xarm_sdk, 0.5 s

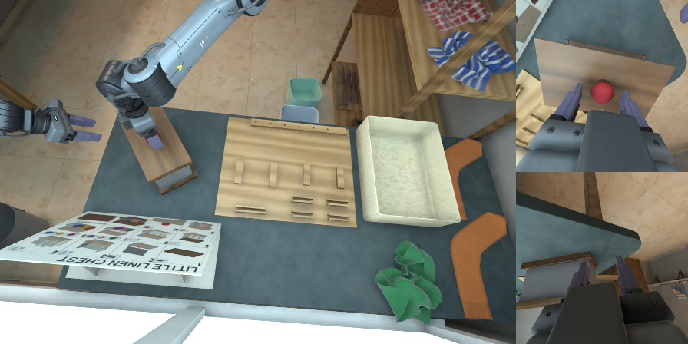R 62 -226 90, -9 61 -78, -99 -15 -1, 50. L 195 -46 166, 0 -1 -100, -99 -15 0, 70. Base. Camera 637 55 796, -32 21 -92, 39 92 7
right.set_servo_cartesian([61.9, -225.6, 89.9, -179.6, 38.3, -81.3])
right.set_gripper_position(452)
left.set_servo_cartesian([195.1, -45.8, 166.3, 179.8, -0.5, -81.5])
left.set_gripper_position(631)
base.move(0.0, 0.0, 0.0)

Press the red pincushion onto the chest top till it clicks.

right.set_servo_cartesian([61.9, -225.8, 89.9, -179.6, 38.3, -81.3])
left.set_servo_cartesian([191.3, -24.6, 214.4, 179.9, -4.1, -81.5])
base.move(-0.1, 0.1, 0.0)
